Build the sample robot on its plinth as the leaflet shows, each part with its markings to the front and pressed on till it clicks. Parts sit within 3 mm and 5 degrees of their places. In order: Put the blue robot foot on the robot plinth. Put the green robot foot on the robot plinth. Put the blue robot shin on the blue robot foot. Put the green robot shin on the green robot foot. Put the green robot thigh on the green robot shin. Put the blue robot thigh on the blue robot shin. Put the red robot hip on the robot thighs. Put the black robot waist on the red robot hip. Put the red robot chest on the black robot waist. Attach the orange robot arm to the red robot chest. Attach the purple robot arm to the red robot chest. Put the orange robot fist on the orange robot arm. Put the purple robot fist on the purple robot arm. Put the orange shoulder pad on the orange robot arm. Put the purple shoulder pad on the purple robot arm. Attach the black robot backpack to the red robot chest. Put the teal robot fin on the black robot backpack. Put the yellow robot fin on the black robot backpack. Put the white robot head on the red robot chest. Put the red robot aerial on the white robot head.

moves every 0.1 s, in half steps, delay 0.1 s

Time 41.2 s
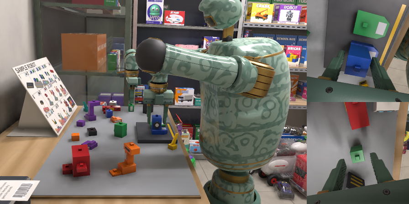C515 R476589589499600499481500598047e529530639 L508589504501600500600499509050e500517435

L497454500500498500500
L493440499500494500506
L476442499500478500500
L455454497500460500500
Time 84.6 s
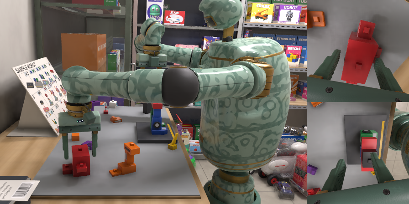C515 R497554517499600500593500537049e492521586 L451594433501600500405501468066e515531400

R410518552500418500500
R408526553500416500500 L503500500500500500460
R407534554500416503500 L500500500500500500460
R408538553500418503500 L500500500500500500460
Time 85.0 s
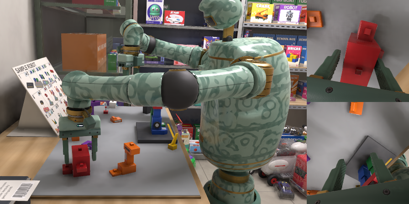C515 R477557529501600500553500585049e496518597 L451596433501600500405501468052e515532400

R406542553500414503500 L500500500500500500490
R406542553500416503500 L500500500500500500490
R410540552501420501500 L500500500499500501490
R414540550501422501500
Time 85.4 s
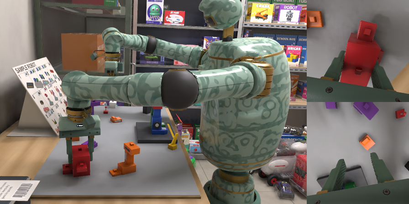C515 R457565540500600499493501600049e497518600 L451596433501600500405501468046e515532400

R430538540500436503500
R449532529500454503500 L500500500500500500500
R470522516500472503500
R489514506501488501500
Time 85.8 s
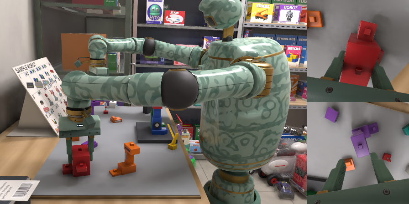C515 R441573549500600499447501585049e495520597 L451596433501600500405501469046e515532400

hold
hold
hold
L503492503
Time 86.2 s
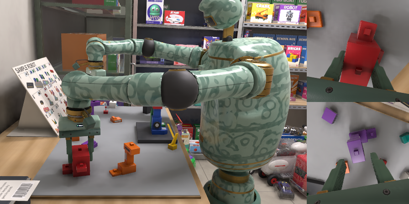C515 R439575550499600500442500582049e495521596 L451596433501600500405501469046e515532400

L507482507
L519464524500502500500
L533448544500504500500
L549434565500506500500
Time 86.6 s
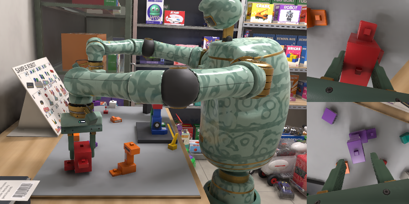C515 R439575550499600500443500582049e495521596 L453592436500600500405500469046e515530400

L559428580500506500500
L566426590501508499500
L569426593501508499500
L569426596501508499500
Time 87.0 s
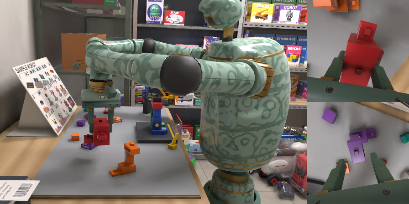C515 R439575550499600500443500582049e495521596 L465577452500600500403500474046e515523401

L570426594501508499500
L570426594500508497500
L570428597500508497500
L570438597500508500500
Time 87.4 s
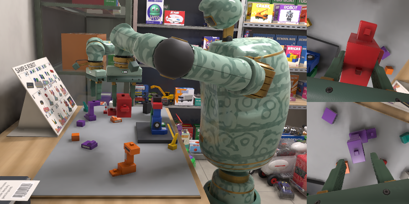C515 R439575550499600500443500582049e495521596 L479561473500600500402500480046e511514409

L571452596500508500500
L571470596501510499500
L569484596501508499500
L561492586501506499500
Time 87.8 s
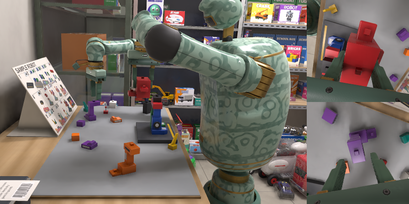C515 R439575550499600500443500582049e495521596 L495551494500600499401500486046e505507424

L554498573503506500500
L539504552503506500500
L523508531
L511510514
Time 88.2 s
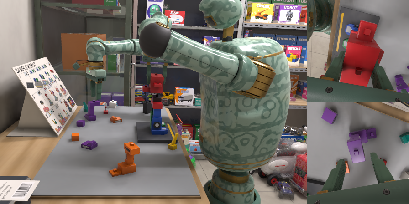C515 R439575550499600500443500582049e495521596 L506551510500600500400500491046e502507439

L504508504
L501504501
hold
hold
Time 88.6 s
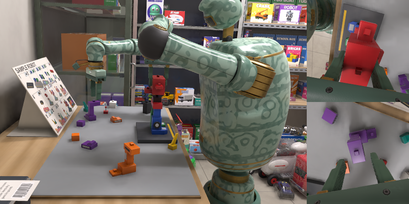C515 R439575550499600500443500582049e495521596 L507553512500600500400500491046e501508440

L500504500
L500508500
L503508500
L503506500
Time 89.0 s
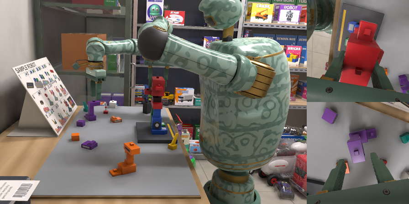C515 R439575550499600500443500582049e495521596 L507554512500600500400500491046e501509440

L501506499
L500506500
L500504500
hold
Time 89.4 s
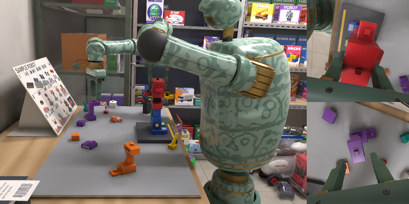C515 R439575550499600500443500582049e495521596 L507556512500600500400500491046e501510440

hold
L503506500
L503514500
L500512500
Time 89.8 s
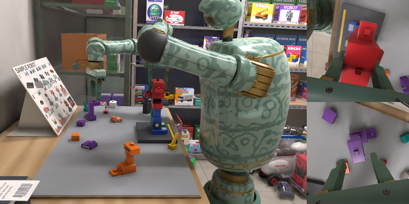C515 R439575550499600500443500582049e495521596 L507556512500600500400500491046e500511440

R500500500
L500502500
L501494499
hold
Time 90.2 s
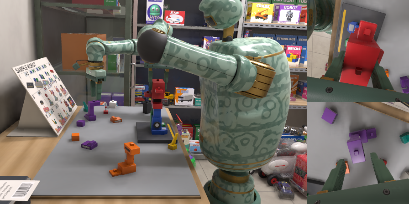C515 R439575550499600500443500582049e495521596 L507556512501600500400501491046e500511440

hold
L500494500500500500514
hold
hold
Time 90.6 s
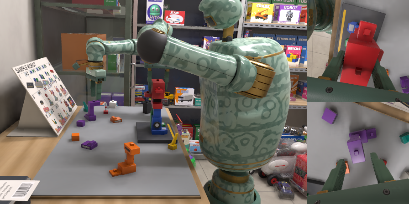C515 R439575550499600500443500582049e495521596 L507556512501600501400501491060e500511440

L503498500
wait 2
L501494499
L501486499
L501472501
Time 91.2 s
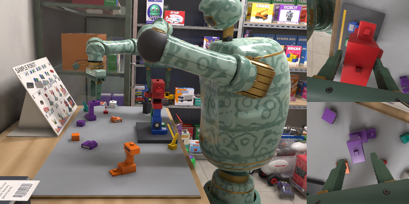C515 R439575550499600500443500582049e495521596 L507555512501600500400501491060e501510440

L501462499
L498454487499498501500
L496452473500496500488
L490458448500492500500
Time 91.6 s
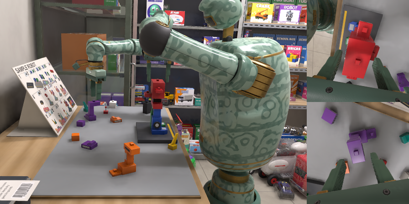C515 R439575550499600500443500582049e495521596 L507548511500600500400500491060e502505440

L484472422500488500500
L480486404500486500500
L477500393499484501500
L477518387497482500500
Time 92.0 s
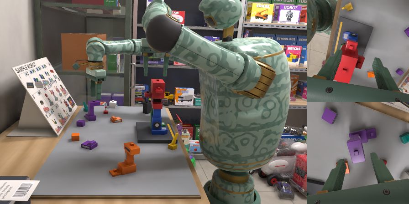C515 R439575550499600500443500582049e495521596 L503541495500600501402501482060e508502424

L477534387499482499500
L477552387499482499500
L477564387497482500500
L475568386497482500500
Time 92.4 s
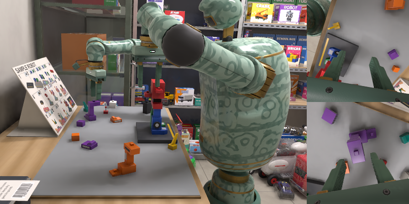C515 R439575550499600500443500582049e495521596 L498548470501600501405501469048e518509402

L477570387499482501500
L478572391499484501500
L479570395497484500500
L482564412497486500500
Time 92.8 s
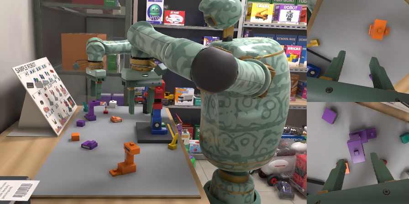C515 R439575550499600500443500582049e495521596 L493564445500600501410501457048e533520386

L487554436499490501500
L491540463499494501500
L498524484
L501510496
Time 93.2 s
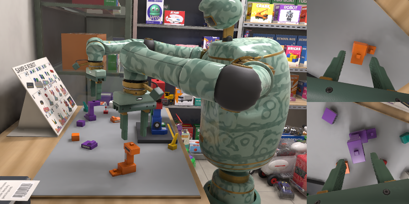C515 R439575550499600500443500582049e495521596 L489576431500600501413501450048e541526380

hold
hold
L500510500
L501524501
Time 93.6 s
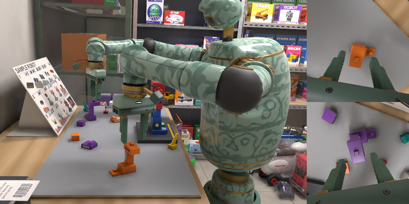C515 R439575550499600500443500582049e495521596 L490577430500600500414500450048e541526380

L501532501
L500534500500498500500
L500532500
L501524501500500500460
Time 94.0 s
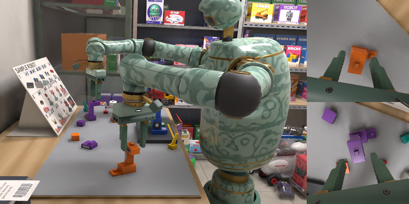C515 R439575550499600500443500582049e495521596 L489584430500600500414501449048e541529380

L503512500500500500460
L501502499500500500467
hold
hold
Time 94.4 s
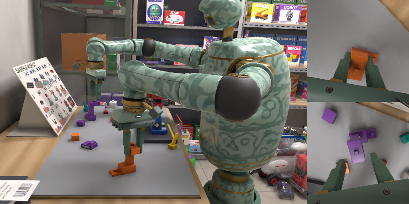C515 R439575550499600500443500582049e495521596 L490587430501600500414501449027e541530380

hold
L500496500
L501492501500502500500
L503484506500510500500
L504476513500520500500
L509468525500538500500
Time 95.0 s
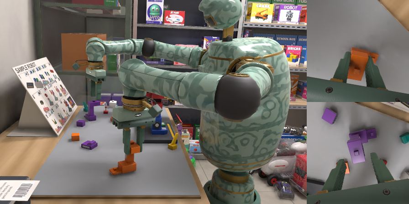C515 R439575550499600500443500582049e495521596 L490585430501600500412501452027e541530380

L512466534500556500500
L514466542500570500500e479474513
L516466549500580500500e475468517
L516464552500584500500
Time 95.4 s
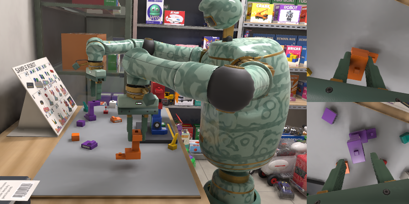C515 R439575550499600500443500582049e495521596 L492578438501600500400501491027e537525382

L516464552500584500500
L517466551500582500500
L517466551501582499500
L517466551501584499500
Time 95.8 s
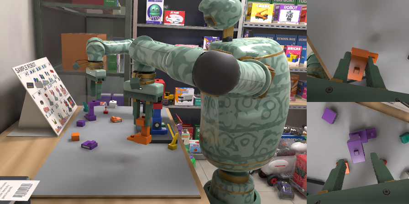C515 R439575550499600500443500582049e495521596 L495570449500600500415501553027e531519387

L516466549500582500500
L516466549500582500500
L516466552501584499500
L516466552501586499500
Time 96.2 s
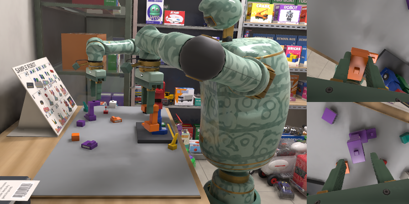C515 R439575550499600500443500582049e495521596 L499563460501600499464501593027e525513394

L517466551501584499500
L517466551503582500500
L517466551501584501500
L517470551500584500500
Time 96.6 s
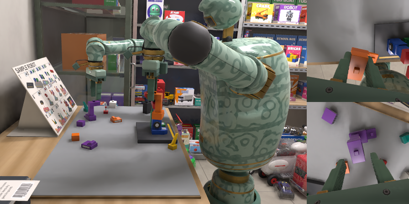C515 R439575550499600500443500582049e495521596 L502556472501600500529500596027e519506402

L516474552501582499500
L516480552501584499500
L516488549500582500500
L514496545501576501500
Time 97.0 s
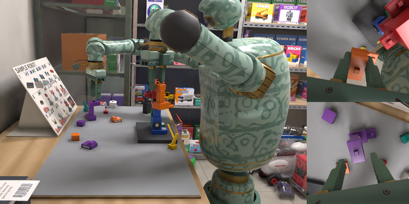C515 R439575550499600500443500582049e495521596 L505550483501600500581499559027e515500412

L513500538503564500500
L509500525501544499500
L506502517500528500500
L504502513500512500500
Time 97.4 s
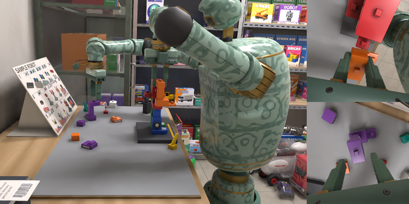C515 R439575550499600500443500582049e495521596 L508550492501600500599499514027e511498420

L502502513
L500504517
L500504520
hold
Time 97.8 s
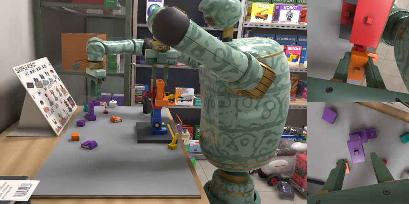C515 R439575550499600500443500582049e495521596 L508550495501600500600499509027e510498423

L501500504
hold
hold
L500500503
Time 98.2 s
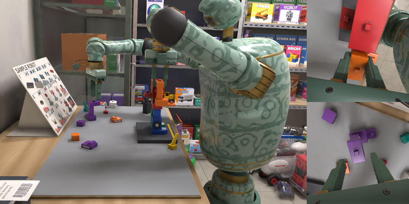C515 R439575550499600500443500582049e495521596 L508551497501600500600499509027e509498425

L501502504
L500504503
L501506501
L501506501
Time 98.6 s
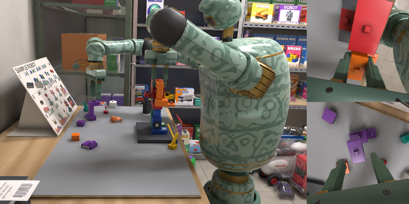C515 R439575550499600500443500582049e495521596 L508551497501600500600499509027e509498425

L501506501
L501506499
L501506499
hold
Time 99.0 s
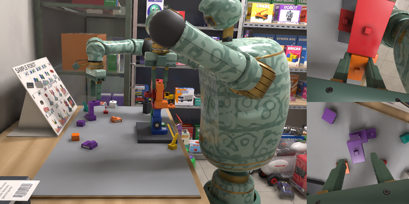C515 R439575550499600500443500582049e495521596 L508553498501600500600499509027e508499425

hold
hold
L500508500
L500514500
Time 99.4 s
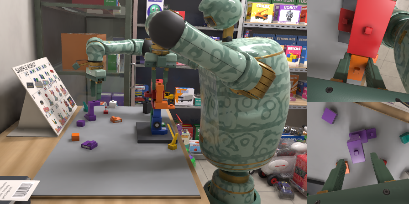C515 R439575550499600500443500582049e495521596 L508554498501600500600499509027e508500425

L503512500
L501510499500502500500
L500502500
L500494500
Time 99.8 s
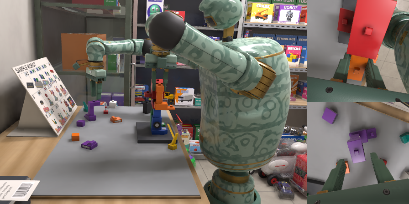C515 R439575550499600500443500582049e495521596 L508554497501600501600499509027e508500425

L501494501
L503494500
hold
hold
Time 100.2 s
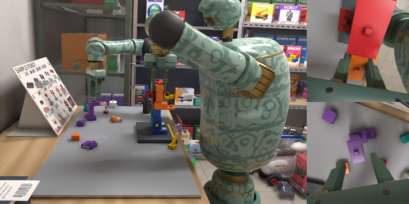C515 R439575550499600500443500582049e495521596 L508554498501600500600499509027e508500425

L503494500500500500514
hold
hold
L500500500
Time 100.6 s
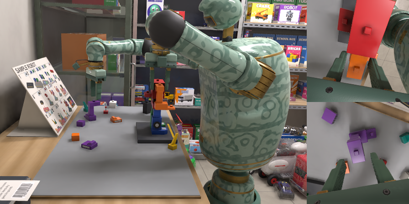C515 R439575550499600500443500582049e495521596 L508554498501600500600499509041e508499425

hold
hold
hold
R501510499 L501486499
R501522499 L499472499
